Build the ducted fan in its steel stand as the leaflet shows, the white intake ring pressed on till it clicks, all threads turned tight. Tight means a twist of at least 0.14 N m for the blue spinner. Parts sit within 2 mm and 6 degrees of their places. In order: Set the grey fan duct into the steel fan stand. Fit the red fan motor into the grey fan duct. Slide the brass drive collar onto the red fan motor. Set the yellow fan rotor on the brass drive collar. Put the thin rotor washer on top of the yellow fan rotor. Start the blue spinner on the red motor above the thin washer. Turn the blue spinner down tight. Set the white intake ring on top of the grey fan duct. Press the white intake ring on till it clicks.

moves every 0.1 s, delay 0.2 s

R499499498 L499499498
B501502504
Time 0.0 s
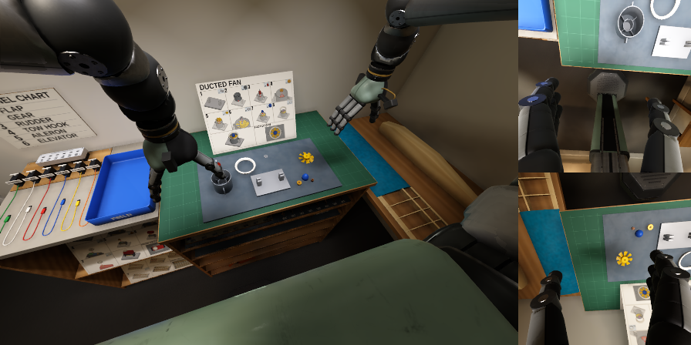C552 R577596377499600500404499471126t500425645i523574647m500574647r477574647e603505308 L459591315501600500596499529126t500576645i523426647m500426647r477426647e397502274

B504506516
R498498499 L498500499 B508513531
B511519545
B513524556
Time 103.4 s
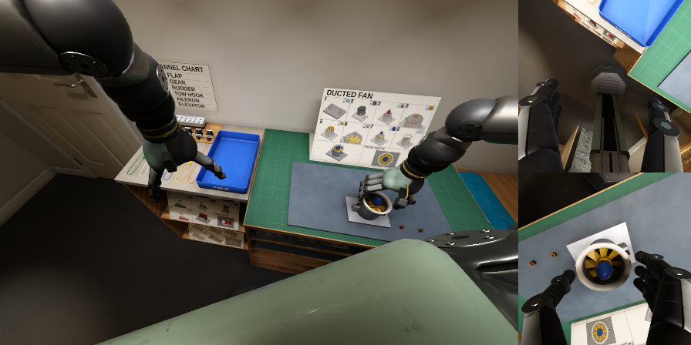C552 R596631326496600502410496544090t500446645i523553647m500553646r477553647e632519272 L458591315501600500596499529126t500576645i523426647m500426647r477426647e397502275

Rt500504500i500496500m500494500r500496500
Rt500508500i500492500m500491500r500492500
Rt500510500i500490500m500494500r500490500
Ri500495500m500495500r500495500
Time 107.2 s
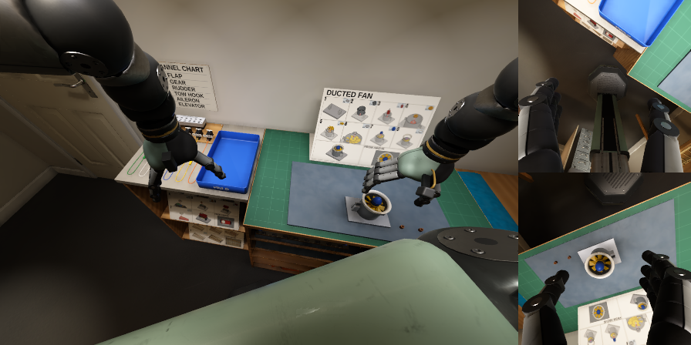C552 R587605316498600501410498544110t500435645i523562647m500563647r477563647e634521260 L458591315500600500596500529126t500576645i523426647m500426647r477426647e396502275

hold
hold
R501499499e502504502
Re504509503
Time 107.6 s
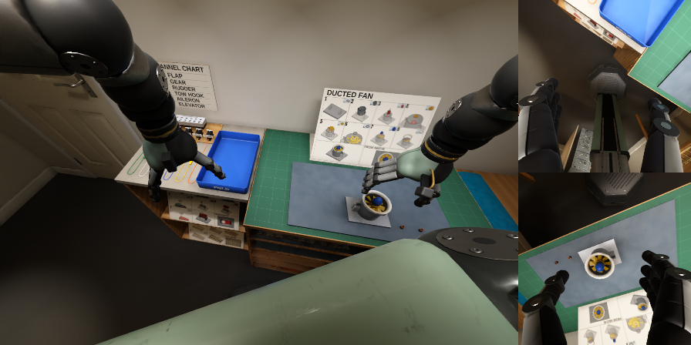C552 R587605316499600500410499544110t500435645i523562647m500563647r477563647e635521260 L459591315501600500596499529126t500576645i523426647m500426647r477426647e397502275

R500500498
hold
hold
hold
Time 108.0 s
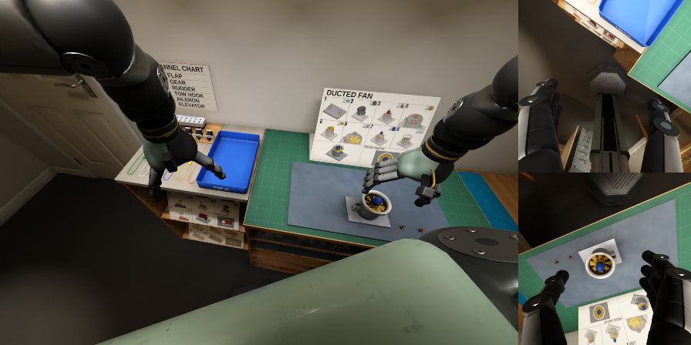C552 R587605316499600500410499544110t500435645i523562647m500563647r477563647e635523260 L458591315500600500596499529126t500576645i523426647m500426647r477426647e397502275

hold
hold
hold
hold
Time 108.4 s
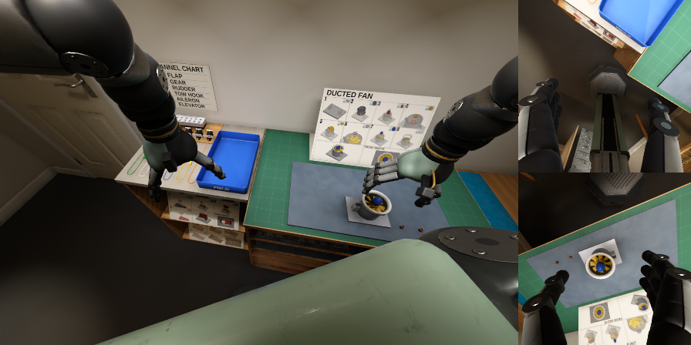C552 R587605316499600500410499544110t500435645i523562647m500563647r477563647e635523261 L458591315501600500596499529126t500576645i523426647m500426647r477426647e397502275

hold
hold
hold
hold
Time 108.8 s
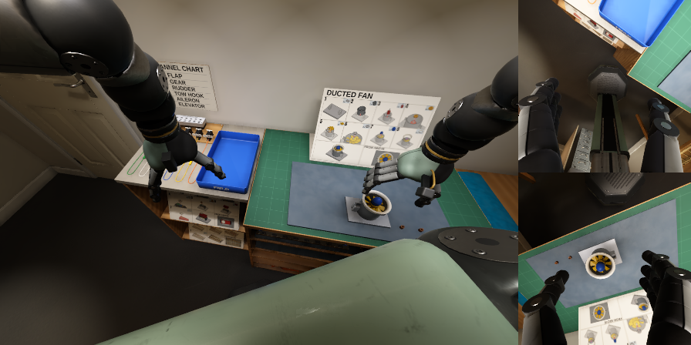C552 R587605316499600500410499544110t500435645i523562647m500563647r477563647e635523261 L458591315501600500596499529126t500576645i523426647m500426647r477426647e397502275

done
